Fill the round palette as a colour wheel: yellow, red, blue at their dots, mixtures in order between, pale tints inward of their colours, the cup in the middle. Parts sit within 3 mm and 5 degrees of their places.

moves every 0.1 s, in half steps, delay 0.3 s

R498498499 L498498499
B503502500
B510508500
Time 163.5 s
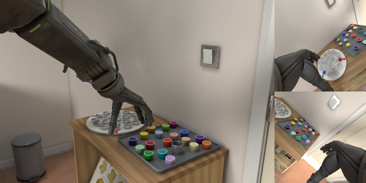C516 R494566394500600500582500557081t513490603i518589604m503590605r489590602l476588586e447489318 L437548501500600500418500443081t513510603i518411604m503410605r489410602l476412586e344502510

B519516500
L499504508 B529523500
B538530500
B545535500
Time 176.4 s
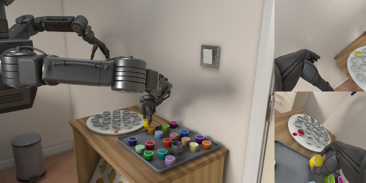C516 R510606502499600499464500593017t513518604i514560605m505537555r492533549l482533545e493538415 L451548576500600500418500443081t513510603i518411604m503410605r489410602l476412586e357505579

R454500652503518499500 L499498497
R455500650503518499500
R456506635503514499500r499501499l500501499
R463510614500512500500
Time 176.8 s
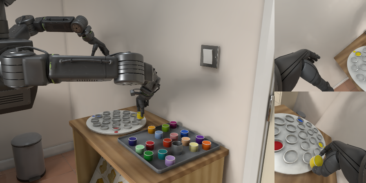C516 R503606525499600500474500596018t513518604i514560605m505538553r492534548l482534544e492537434 L451548576500600500418500443081t513510603i518411604m503410605r489410602l476412586e357505579

R473518584
R482522555
R491518529503502499500t502512497r500501500
hold
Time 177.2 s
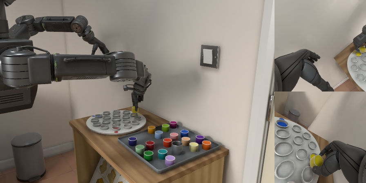C516 R497607546499600500481500598018t513518604i514560605m505538553r491535547l482535543e486539453 L451548576500600500418500443081t513510603i518411604m503410605r489410602l476412586e357505579

hold
hold
hold
hold
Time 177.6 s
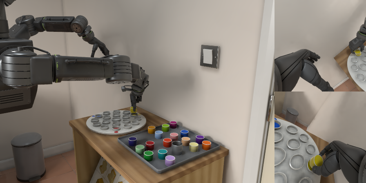C516 R495610552499600500482500598018t514519604i514560605m505538553r491536547l482535543e482543461 L451548576500600500418500443081t513510603i518411604m503410605r489410602l476412586e357505579

hold
hold
R498498495
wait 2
R500498496
hold
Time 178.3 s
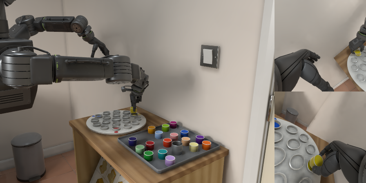C516 R495610552500600500482499598018t514519604i514560605m505538553r491536547l482535543e482543461 L451548576500600500418500443081t513510603i518411604m503410605r489410602l476412586e357505579

hold
R503500497
R505502498
R505506498
R503510497
R501516496
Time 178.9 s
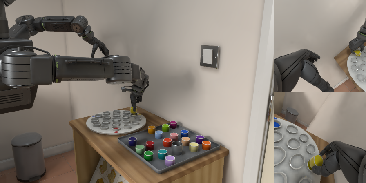C516 R495610551500600500482499598018t514519604i514560605m505538553r491536547l482535543e482543461 L451548576500600500418500443081t513510603i518411604m503410605r489410602l476412586e357505579

R499522497
R497522497
R497518497
hold
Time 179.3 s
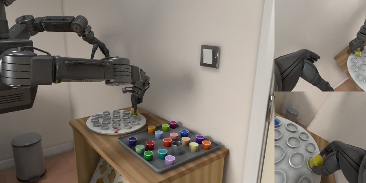C516 R496612551499600500482499598018t514519604i514560605m505538553r491536547l482535543e482544461 L451548576500600500418500443081t513510603i518411604m503410605r489410602l476412586e357505579

R499504497
hold
hold
hold
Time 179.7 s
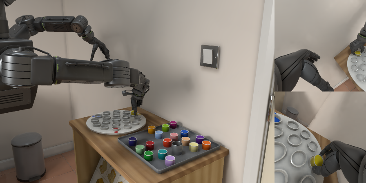C516 R496615551499600500482499598018t514518604i514560605m505538553r491536547l482535543e481547462 L451548576500600500418500443081t513510603i518411604m503410605r489410602l476412586e357505579

Rt500509498i500491498
R500502496t500503500i500497500
R500500496t500499500i500501500
R500498496t500499500i501501500
R500488496t500498500i500502500e501486503
R499472491t500498500i500502500e509476495
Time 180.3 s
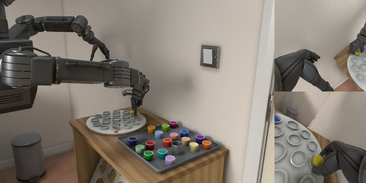C516 R496615551500600501482499598019t514517604i513561605m505538553r491536547l482535543e481547462 L450548576500600500418500443081t513510603i518411604m503410605r489410602l476412586e357505579

R501454477t500495500i500505500m500500501r500500501l500500501e521460480
R505442457500498500500i500504500m500499504r500499504l501498502
R512442421500496500500t499497500m500498506r500499503l500499503
R520450387500492500500i499501500m500499506r500499505l501498503
R525466359500490500500m500500505l500499505e549462369
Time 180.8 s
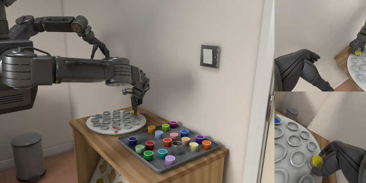C516 R496613551500600500482500598024t514515604i513564605m505538553r491536547l482535543e482544461 L451548576500600500418500443081t513510603i518411604m503410605r489410602l476412586e357505579

R525480346500486500500r500499504e540476359
R526492340499484502500m500500502r500500502e529490359
R526496340497484501500r500500502
R526498338497482501500r500500501
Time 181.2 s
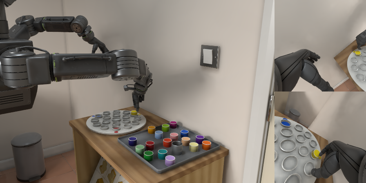C516 R499605537500600501479499598027t513512604i513567605m505536560r492534553l482532547e490536446 L451548576500600500418500443081t513510603i518411604m503410605r489410602l476412586e357505579

R526498338497482501500
R526500338499482502500e489508366
R526502338499484502500
R526504340500484500500
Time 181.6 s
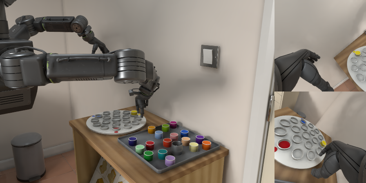C516 R503604513500600501471500596027t513512604i512567605m505536562r492534555l482532550e493534424 L451548576500600500418500443081t513510603i518411604m503410605r489410602l476412586e357505579

R526508344498486499500
R522518360498488499500
R519530383497490501500e476512436
R512536416
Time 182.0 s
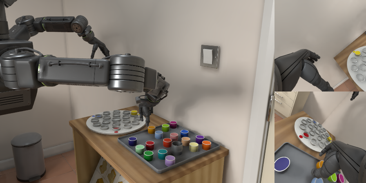C516 R508604489500600501463499593027t513512604i512567605m505536562r492534555l482532550e491536403 L451548576500600500418500443081t513510603i518411604m503410605r489410602l476412586e357506579

R508538449
R504528474
hold
hold
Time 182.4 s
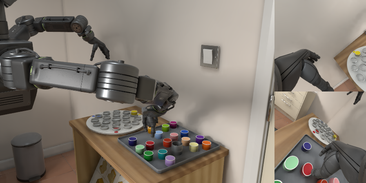C516 R511607470500600501458500591027t513512604i512567605m505536562r492534555l482532550e487538391 L451548576500600500418500443081t513510603i518411604m503410605r489410602l476412586e357506579

hold
hold
hold
hold
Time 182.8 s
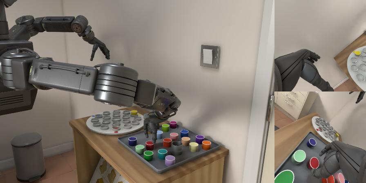C516 R512611467500600500457500590027t513512604i512567605m505536562r492534555l482532550e486539390 L451548576500600500418500443081t513510603i518411604m503410605r489410602l476412586e357506579

R497500501
R497498503
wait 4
R498510499
R498522499
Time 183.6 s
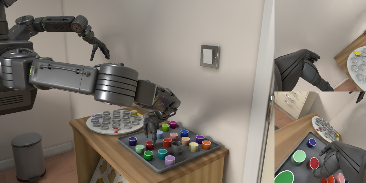C516 R512611467500600500458500591027t513512604i512567605m505536562r492534555l482532550e486539390 L451548576500600500418500443081t513510603i518411604m503410605r489410602l476412586e357506579

R498530499
R497530501
R496522500
hold
hold
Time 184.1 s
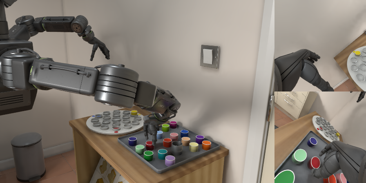C516 R512614467500600500457500590027t513512604i512567605m505536562r492534555l482532550e487540391 L451548576500600500418500443081t513510603i518411604m503410605r489410602l476412586e357506579

R498502499
R498500499
hold
Rt500503500i500497500
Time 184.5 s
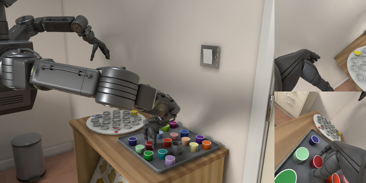C516 R512617467500600500457500591027t513512604i512567605m505536562r492534555l482532550e487541391 L451548576500600500418500443081t513510603i518411604m503410605r489410602l476412586e357506579

R498500499t500505500i500495500
Rt500505500i500495500
Rt500504500i500495500
Rt500504500i500494500
Rt500504500i500494500
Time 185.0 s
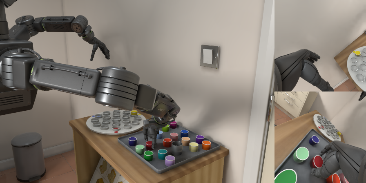C516 R512617467500600500457500591024t513514604i512564605m505536562r492534555l482532550e487541392 L451548576500600500418500443081t513510603i518411604m503410605r489410602l476412586e357506579

Rt500502499i501497499
R498498499t500507499i501493498m500500499r500500498l501501499
R498496499t501512498i502488497m500500497l501500498
R497486501t501512498r500500497l501500498
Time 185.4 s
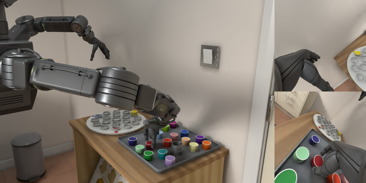C516 R512617467500600500457500591019t513517605i512560606m505536562r492534555l482532550e487541392 L451548576500600500418500443081t513510603i518411604m503410605r489410602l476412586e357506579

R495474502t501513497i501488497m500500497l501500498
R486460514m500500497r500500498l501500498
R474450528500496500500r500500498l500500498
R452448554500492500500m500500497r500500498l500500498e511476522
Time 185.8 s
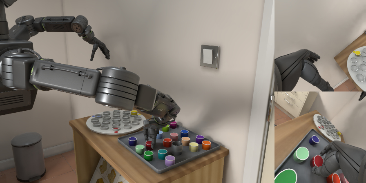C516 R512617467500600500457500591018t513518604i513559605m505536560r492534553l482533548e487541392 L451548576500600500418500443081t513510603i518411604m503410605r489410602l476412586e357506579

R433456576500488500500e517478539
R417470594500484500500m500500498r500500498l500501498e522480557
R409482603500480500500
R405492606500478500500m500501498r500501498
